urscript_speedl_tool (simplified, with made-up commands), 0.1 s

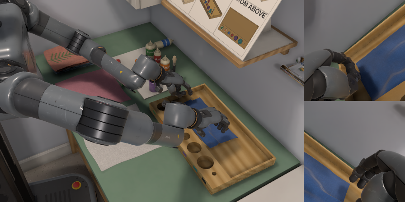R 194 896 800, 23 96 12, 86 -26 45, 44, tips 17 16 124, 26 77 125, 6 77 124, -15 77 121. L 83 930 998, 6 100 4, -88 7 -46, 0, tips 35 -77 94, 30 -110 120, 6 -40 64, -13 -37 59. Camera 991, -1 69 72, 100 1 0

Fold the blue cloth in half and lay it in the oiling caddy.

right: speedl(in_tool([0.000, 0.000, 0.000, 0.00, 0.00, 0.00]), a=5)
right: rq_move(137)
right: set_thumb([0.000, 0.000, 0.000])
right: set_index([0.000, 0.000, 0.000])
right: set_middle([0.000, 0.000, 0.000])
right: set_ring([0.000, 0.000, 0.000])
left: speedl(in_tool([-0.017, 0.006, 0.056, 0.00, 0.00, 0.00]), a=5)
left: rq_move(255)
left: set_thumb([0.000, 0.000, 0.000])
left: set_index([0.000, 0.000, 0.000])
left: set_middle([0.000, 0.000, 0.000])
left: set_ring([0.000, 0.000, 0.000])
